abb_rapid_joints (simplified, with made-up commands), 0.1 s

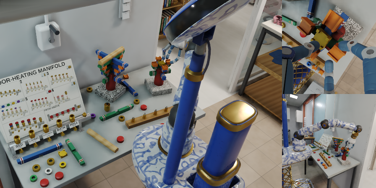R joints 54 58 20 43 4 93 63, 513 -354 951, 8 40 -91, -22 -88 -41, 40, tips 0 -28 147, 24 14 147, -24 14 146. Torso joints 489. Base. Camera -528 791 1964, 56 -52 -64, -62 -78 9
MoveAbsJ [53.6,58.3,19.8,42.9,4.3,92.8,62.7], v10, fine, tool0;
g_MoveTo 40.0;
Set_thumb [0.0,-27.7,146.7];
Set_index [24.1,14.3,146.6];
Set_middle [-24.4,14.3,146.3];
Set_torso [488.6];
Set_base [0.0,0.0,0.0];

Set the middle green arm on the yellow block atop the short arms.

MoveAbsJ [54.2,52.6,20.3,50.9,5.3,90.2,63.6], v400, fine, tool0;
g_MoveTo 40.8;
Set_thumb [0.0,-27.0,146.6];
Set_index [24.6,14.4,146.6];
Set_middle [-24.1,14.7,146.7];
